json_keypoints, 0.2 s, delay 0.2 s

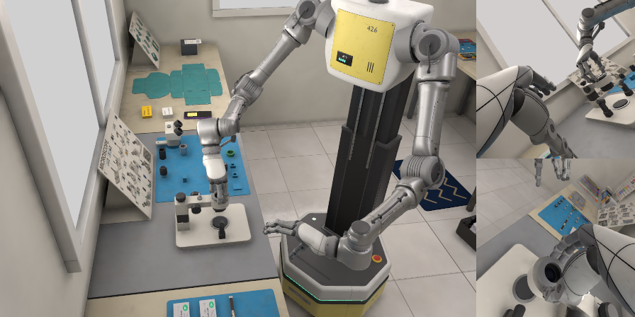R 652 -146 913, 2 -1 -100, 52 85 0, 51, tips 13 17 134, 26 83 135, 7 84 135, -11 46 60. L 672 157 927, 30 -68 -67, -27 61 -74, 104, tips 9 10 133, 25 -112 135, 6 -113 135, -11 -113 131. Base. Camera 1396 696 1891, -57 -57 -59, -71 70 1
{"right": {"points": [649.6, -144.7, 1033.3, 633.2, -176.4, 913.4, 670.0, -116.1, 913.2], "thumb": [13.0, 16.5, 133.9], "index": [26.0, 83.1, 135.3], "middle": [6.8, 83.7, 135.2], "ring": [-10.9, 46.2, 60.0]}, "left": {"points": [635.5, 238.7, 1007.4, 655.3, 194.9, 881.3, 688.6, 119.4, 973.4], "thumb": [8.8, 10.0, 133.1], "index": [24.9, -112.4, 134.9], "middle": [6.5, -112.6, 135.3], "ring": [-11.4, -113.3, 131.3]}, "base": [0.0, 0.0, 0.000]}

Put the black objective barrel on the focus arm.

{"right": {"points": [650.0, -144.7, 1032.3, 632.8, -177.5, 912.5, 670.7, -115.4, 912.2], "thumb": [13.0, 15.3, 133.9], "index": [26.0, 84.2, 135.4], "middle": [6.8, 84.7, 135.2], "ring": [-10.8, 45.4, 60.7]}, "left": {"points": [635.5, 238.5, 1007.6, 655.2, 194.8, 881.4, 688.6, 119.2, 973.4], "thumb": [8.8, 9.9, 133.1], "middle": [6.5, -112.5, 135.3]}}
